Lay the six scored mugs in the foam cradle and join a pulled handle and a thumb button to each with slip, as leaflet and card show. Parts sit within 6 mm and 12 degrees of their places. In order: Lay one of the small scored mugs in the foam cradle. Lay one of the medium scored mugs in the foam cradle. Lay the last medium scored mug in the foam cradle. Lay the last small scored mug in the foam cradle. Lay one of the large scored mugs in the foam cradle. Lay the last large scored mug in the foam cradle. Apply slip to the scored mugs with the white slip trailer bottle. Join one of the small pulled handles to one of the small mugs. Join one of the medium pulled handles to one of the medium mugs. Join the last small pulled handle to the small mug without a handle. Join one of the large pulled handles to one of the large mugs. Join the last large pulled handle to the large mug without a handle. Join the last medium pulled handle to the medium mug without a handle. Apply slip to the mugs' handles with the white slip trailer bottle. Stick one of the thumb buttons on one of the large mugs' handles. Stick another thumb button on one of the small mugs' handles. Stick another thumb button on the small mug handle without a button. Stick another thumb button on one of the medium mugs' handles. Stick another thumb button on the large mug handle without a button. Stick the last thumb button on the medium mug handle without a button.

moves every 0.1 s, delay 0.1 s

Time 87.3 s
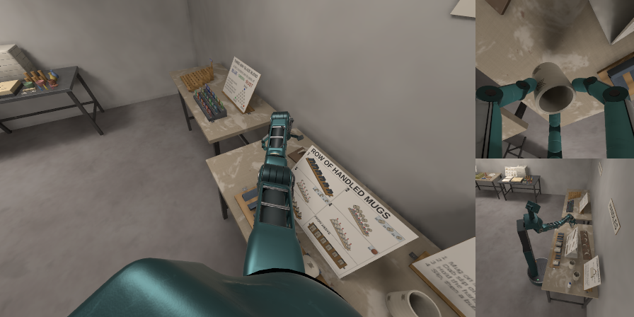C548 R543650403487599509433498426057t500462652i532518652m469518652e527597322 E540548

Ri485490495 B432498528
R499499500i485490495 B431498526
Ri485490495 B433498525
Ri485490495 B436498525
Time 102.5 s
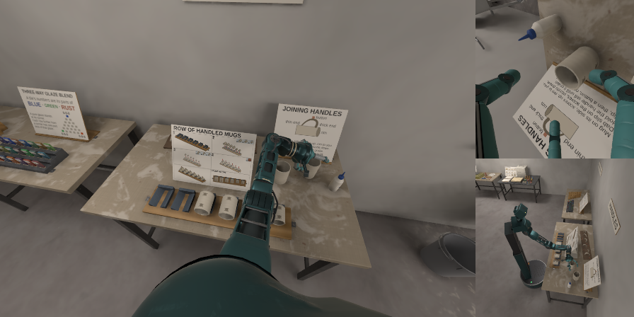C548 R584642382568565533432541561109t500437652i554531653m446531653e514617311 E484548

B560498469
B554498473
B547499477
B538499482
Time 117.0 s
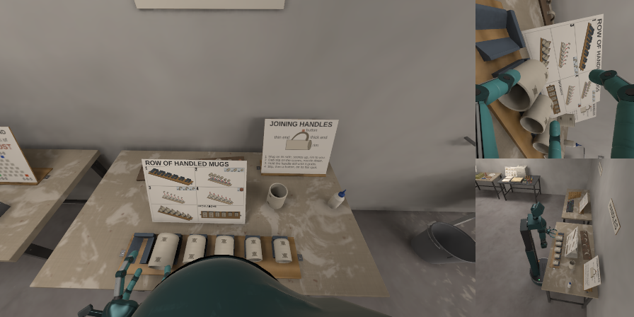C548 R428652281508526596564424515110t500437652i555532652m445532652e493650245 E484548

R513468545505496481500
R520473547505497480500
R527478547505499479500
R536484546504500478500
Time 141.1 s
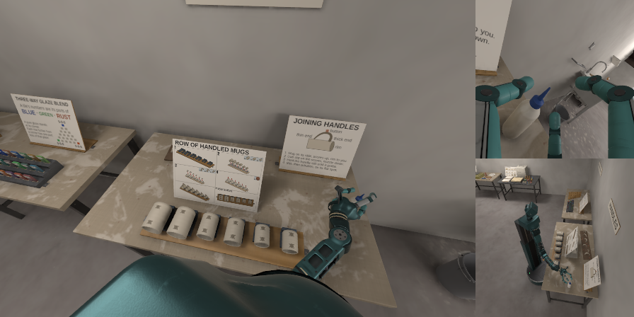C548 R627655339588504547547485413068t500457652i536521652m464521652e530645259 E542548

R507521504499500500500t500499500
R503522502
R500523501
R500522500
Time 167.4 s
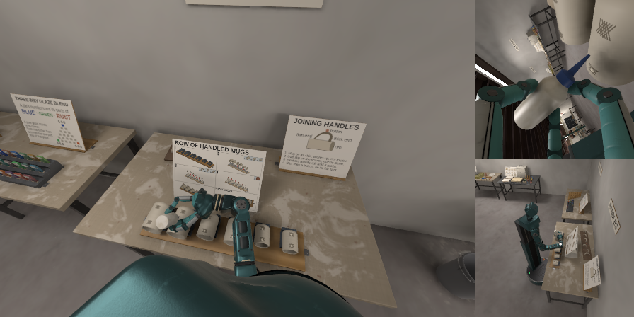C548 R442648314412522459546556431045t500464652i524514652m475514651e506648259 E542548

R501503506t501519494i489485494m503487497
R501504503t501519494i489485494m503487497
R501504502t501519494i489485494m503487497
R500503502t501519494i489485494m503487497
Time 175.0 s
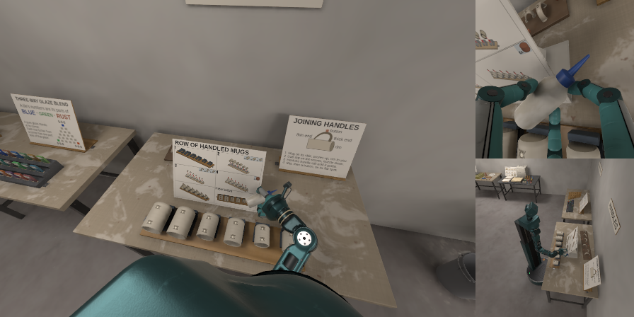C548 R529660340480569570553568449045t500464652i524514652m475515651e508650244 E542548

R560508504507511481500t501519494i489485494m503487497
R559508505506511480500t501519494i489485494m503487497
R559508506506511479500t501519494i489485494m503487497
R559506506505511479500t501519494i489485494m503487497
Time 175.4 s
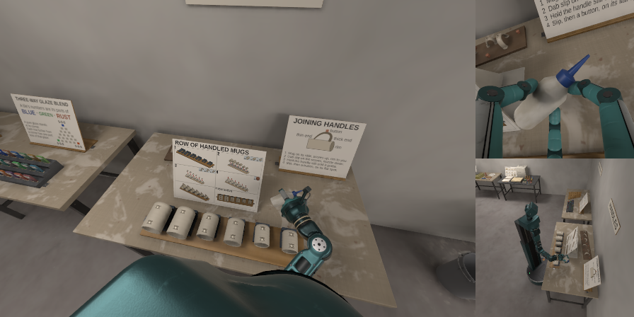C548 R556664342511562578562557446045t500464652i524514652m475515651e511649246 E542548

R559505506504512478500t501519494i489485494m503487497
R559504505503512477500t501519494i489485494m503487497
R559502503501512477500t501519494i489485494m503487497
R559500502500513476500t501519494i489485494m503487497
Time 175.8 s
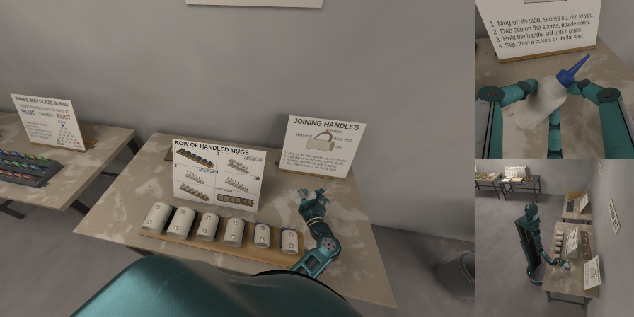C548 R583666345542548577568539438045t500464652i524514652m475515651e518649250 E542548

R557499500499513476500t501519494i489485494m503487497
R554498498497513476500t501519494i489485494m503487497
R549498497496513478500t501519494i489485494m503487497
R542498496495511480500t501519494i489485494m503487497
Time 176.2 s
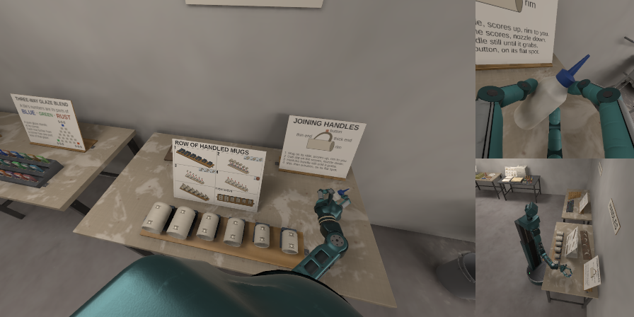C548 R609665344570528565565514425045t500464652i524514652m475515651e526646256 E542548

R535499495494510482500t501519494i489485494m503487497
R529501495494509485500t501519494i489485494m503487497
R521504496495507489500t501519494i489485494m503487497
R515506497496505492500t501519494i489485494m503487497
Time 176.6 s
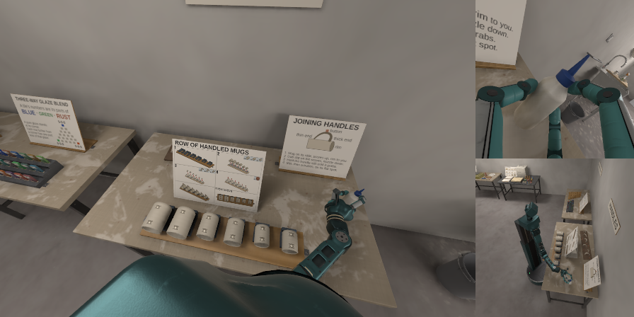C548 R626665342585511552553491416045t500464652i524514652m475514651e533644261 E542548

R509507498497503495500t501519494i489485494m503487497
R504507498498502498500t501519494i489485494m503487497
R501505499t501519494i489485494m503487497
Rt501519494i489485494m503487497
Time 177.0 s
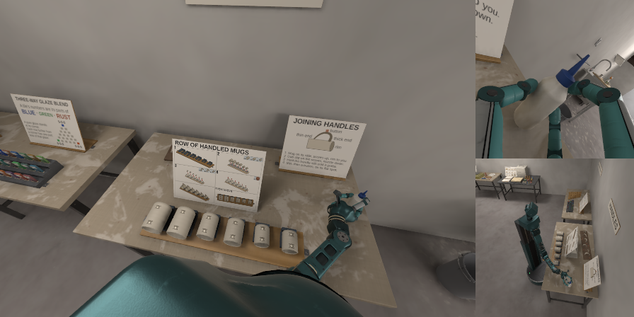C548 R631668340588506547547482414045t500464652i524514652m475514651e536642263 E542548

Rt501519494i489485494m503487497
Rt501519494i489485494m503487497
R500501500t501519494i489485494m503487497
R499506499t501519494i489485494m503487497
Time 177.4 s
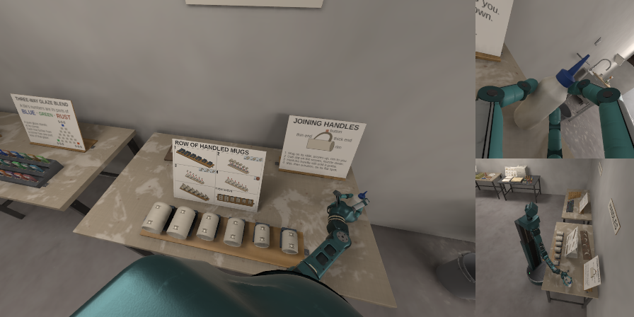C548 R631668341588507546547482413045t500464652i524514652m475514651e536642263 E542548

R499511499t501519494i489485494m503487497
R500511499t501519494i489485494m503487497
R500507500t501519494i489485494m503487497
R500505500t501519494i489485494m503487497
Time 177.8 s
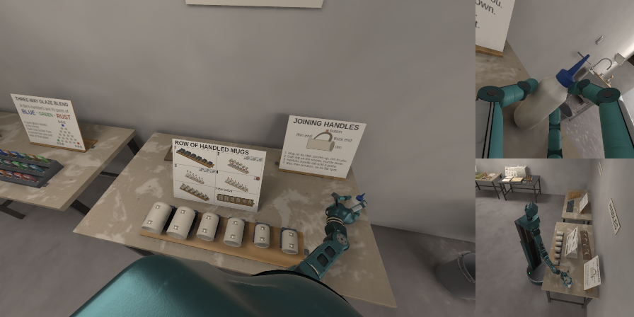C548 R631672340588507546547482413045t500464652i524514652m475514651e537641263 E542548

R500503500t501519494i489485494m503487497
R500501500i489485493m503487497
Rt501519494i489485493m503487497
Ri489485493m503487497
Rt501519494i489485494m503487497
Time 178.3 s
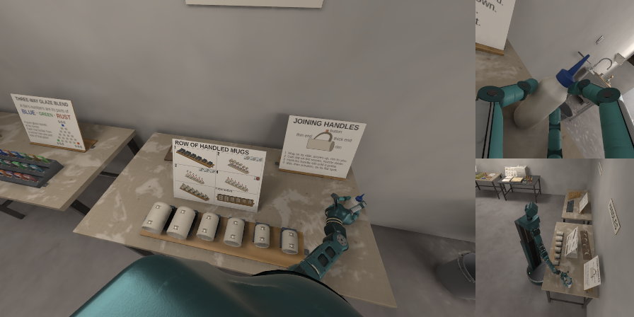C548 R631673340588507546547482413045t500464652i524514652m475514651e538641264 E542548

Rt501514496i491491496m502491498
Rt500505499i497496499m501497500
Rt500499500i501500500m499500500
Rt500499500m499501500
Rt500499500i502501500m498501500
Rt500499500i502501500m498501500
Rt500495499i507504500m493504500
Rt500493500i512507500m492505501
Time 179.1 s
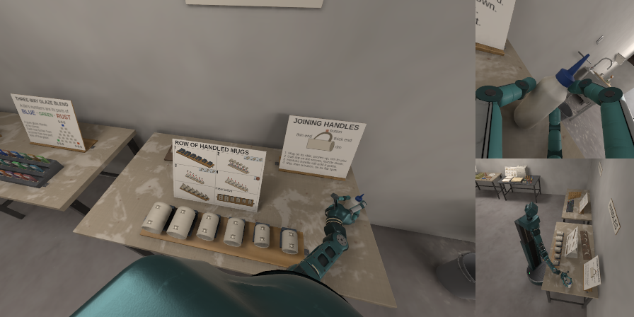C548 R631673340588507546547482413051t500460653i526515652m473516651e538641264 E542548

Rt500496500m492504501
Rt500500501i506503500
Rt500503500
hold
hold
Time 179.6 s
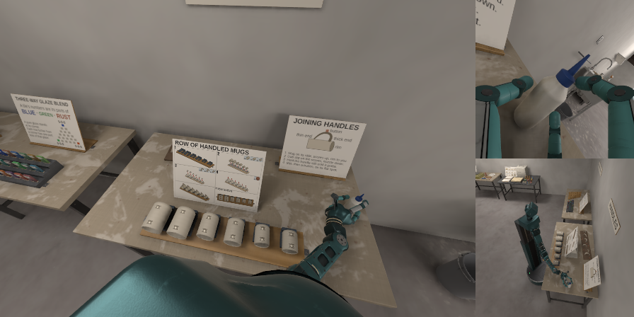C548 R631673340588507546547482413068t500457653i537521652m464521652e538641264 E542548

R500498500
R500496500
R499491500500500499500
R499485500
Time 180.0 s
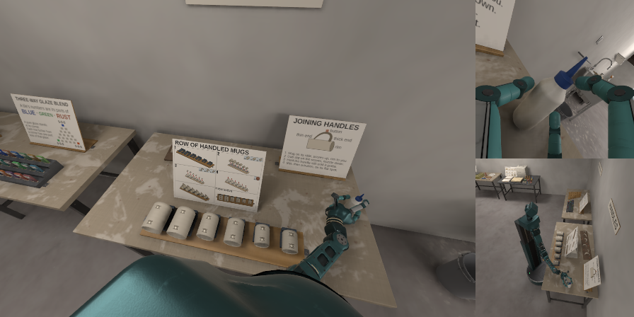C548 R631672340588507546547482413067t500458653i537521652m464521652e538641264 E542548

R500479500
R500475500
R500473500
R500475500
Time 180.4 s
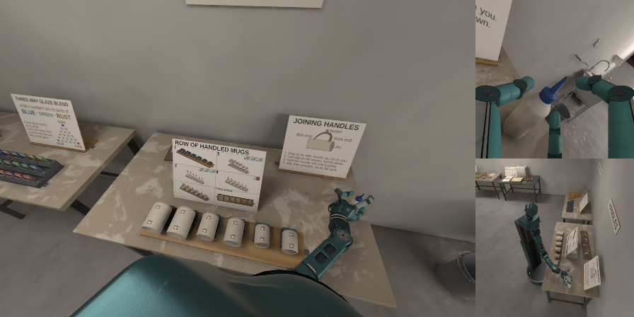C548 R631663340588506546547482413067t500458653i537521652m464521652e535643262 E542548

R500484500
hold
hold
hold
R495490498500500499500t500506500i496497500m505497500
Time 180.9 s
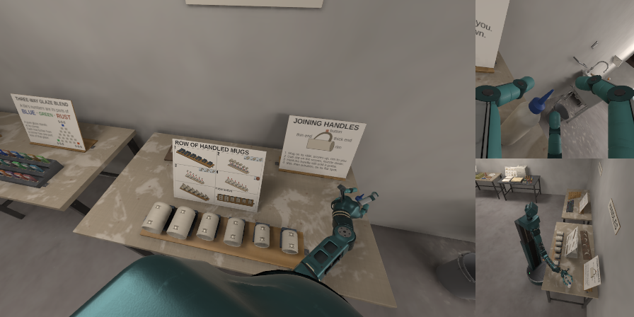C548 R631657340588506546547482413067t500458653i537521652m464521652e534643261 E542548

R488480495501500498500t500511500i491495500m509495500
R474477491501500495500t500512500i490494500m510494500
R461477489502500491500t500512500i490494500m510494500
R453472495503499489500t500505500i495497500m504498500
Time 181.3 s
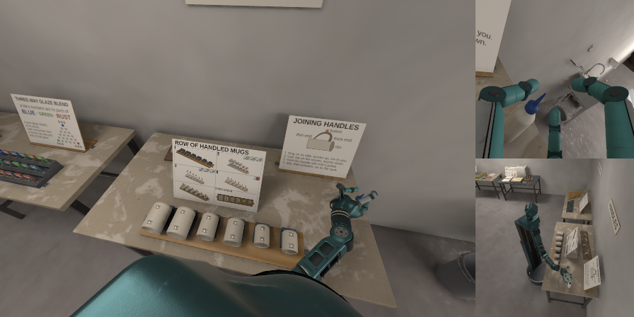C548 R625650338589503546546481413050t500467653i530517652m471517652e528646258 E542548

R452465503504498487500t500504500i496498500m504498500
R458459515506496487500i499499500
R465456526507496489500t500507498i493496498m507496498
R470454532507496490500t500501500i500500501m501500500
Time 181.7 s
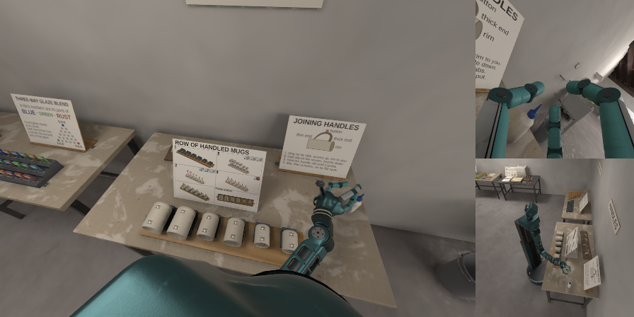C548 R605635340586484549545478414037t500474653i524514652m477513652e516649251 E542548

R472454534507495491500t500499500i499499500
R472455534508495492500m498501501
R471454533508495492500
R470455531508495493500
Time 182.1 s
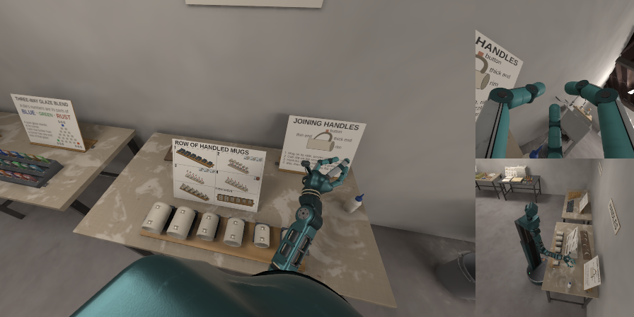C548 R592614354579467551548482414034t500475652i522513652m478513652e518648258 E542548

R468455530508495493500
R465455528508495492500
R464456525508496491500
R464457523507497491500
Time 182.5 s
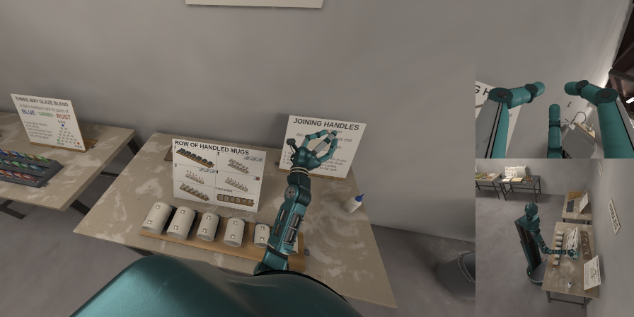C548 R578594367571452551552486416034t500475652i522513652m478513652e519645268 E542548

R465459521506497491500
R469464518505498492500
R474469516505498494500
R479474513504498496500
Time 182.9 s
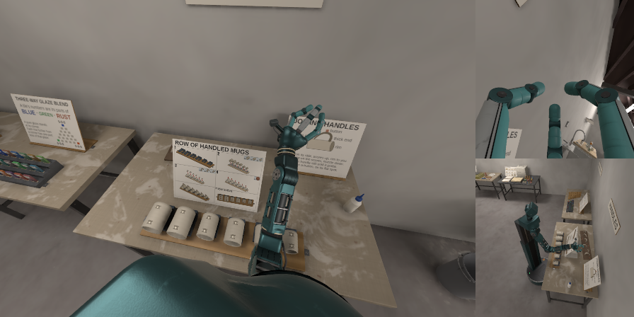C548 R562576377562439549553488416034t500475652i522513652m478513652e519641279 E542548

R483479510503498497500
R490488506
hold
hold
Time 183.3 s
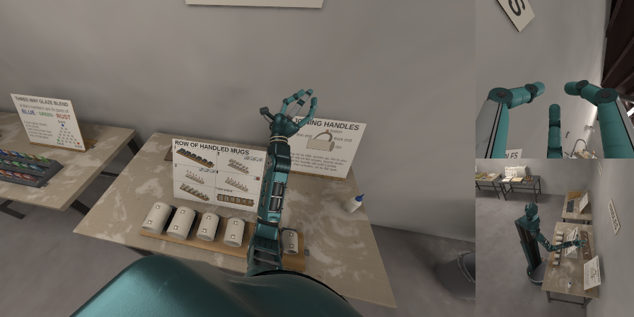C548 R555567381559434547555489417034t500475652i522513652m478513652e518638285 E542548

hold
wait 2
B500500503
B500500509
B499500516
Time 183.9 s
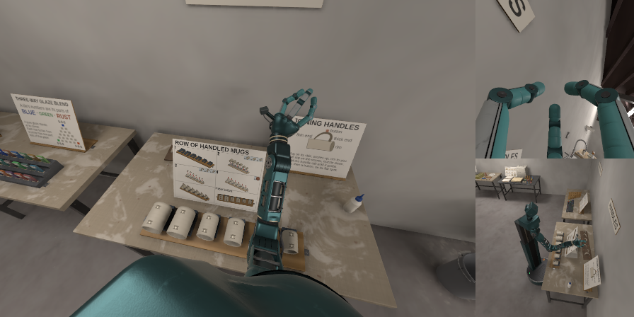C548 R555567381558434547555489417034t500475652i522513652m478513652e518638285 E542548

B499500523
B499500530
R499500500 B499500536
R499500501 B499500541
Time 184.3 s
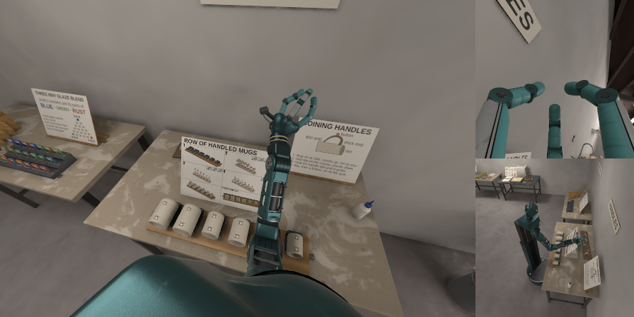C548 R555567381558434547555489417034t500475652i522513652m478513652e518638285 E542548

B499500546
B499500552
R499500500 B498500557
B498500562
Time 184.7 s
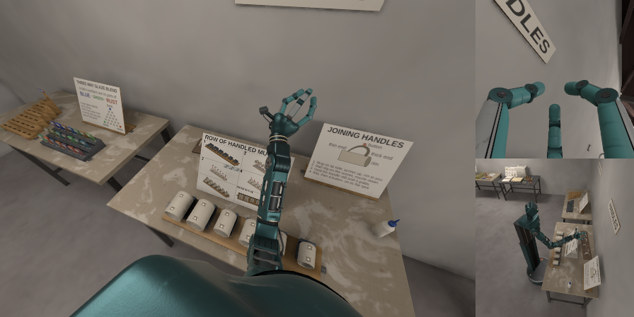C548 R555567381558434547555489417034t500475652i522513652m478513652e517638285 E542548

B498500566
B498500570
B498500573
B498500576
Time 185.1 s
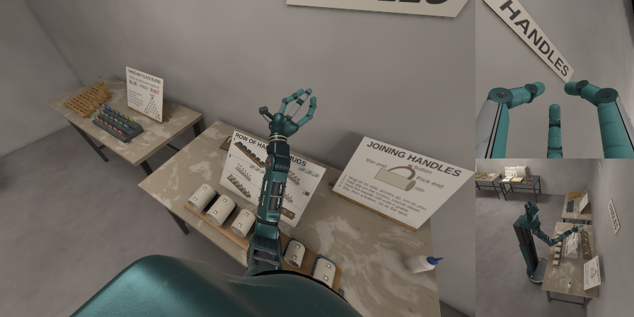C548 R555567381558434547555489417034t500475652i522513652m478513652e517638285 E542548

B498500579
B498500581
R499500500 B498500582
B497500583
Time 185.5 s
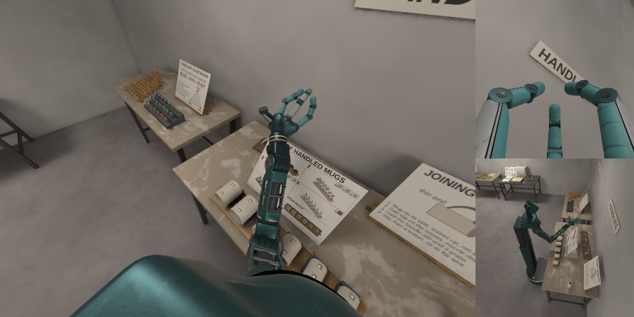C548 R555567381558434547555489417034t500475652i522513652m478513652e517638285 E542548

B497500584
B498500584
B498500583
B497500582
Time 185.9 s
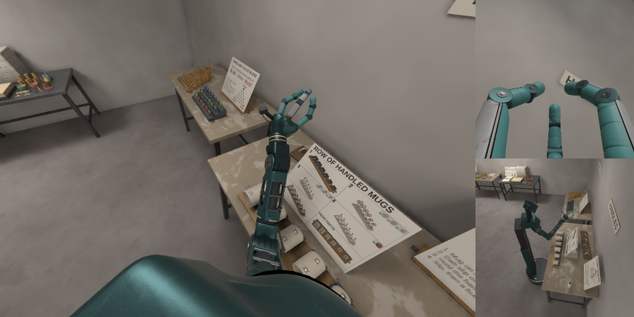C548 R555567382558434547555489417034t500475652i522513652m478513652e517638285 E542548

B497500580
B498500578
B498500575
B498500571
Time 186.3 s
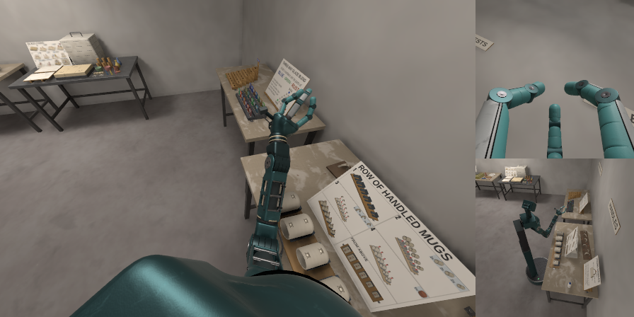C548 R555567382558434547555489417034t500475652i522513652m478513652e517638285 E542548

B498500568
B498500564
R500499499 B498500559
B499500553
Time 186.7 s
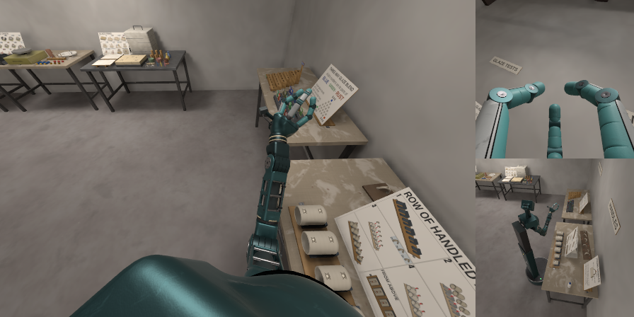C548 R554567382558434547555489417034t500475652i522513652m478513652e517638285 E542548

B499500549
B499500543
R501500500 B498500537
R501500499 B499500531
